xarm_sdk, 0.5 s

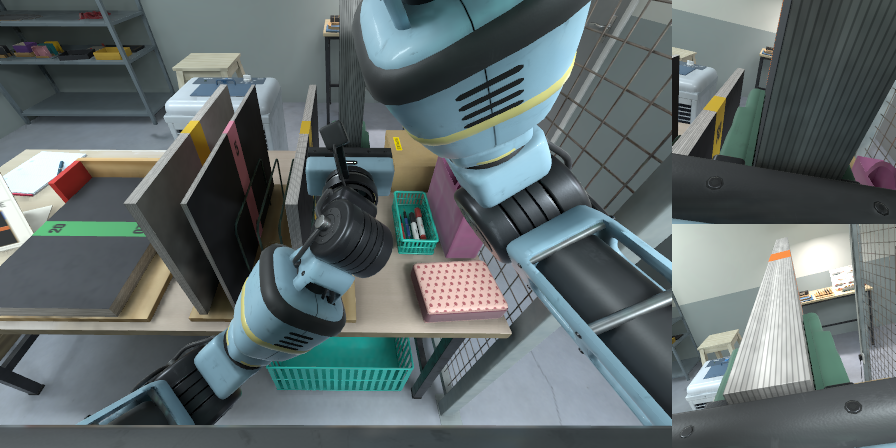R 500 -19 744, 99 -1 13, -1 -100 0, 30. L 534 -19 461, 99 -1 12, -1 -100 0, 30. Base. Head 0 45. Camera 114 0 674, 71 0 -71, 0 -100 0
right.set_servo_cartesian([499.8, -18.7, 744.3, -0.9, -82.7, -179.7])
right.set_gripper_position(231)
left.set_servo_cartesian([534.5, -18.6, 461.4, -1.9, -83.3, -178.8])
left.set_gripper_position(231)
base.move(0.0, 0.0, 0.0)
head.move(0.1, 44.7)

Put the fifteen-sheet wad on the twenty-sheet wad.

right.set_servo_cartesian([484.8, -15.9, 747.5, -2.5, -81.8, -177.6])
right.set_gripper_position(2)
left.set_servo_cartesian([538.5, -16.3, 476.6, -1.9, -82.8, -178.5])
left.set_gripper_position(0)
base.move(-1.0, 10.9, 0.0)
head.move(0.0, 44.7)
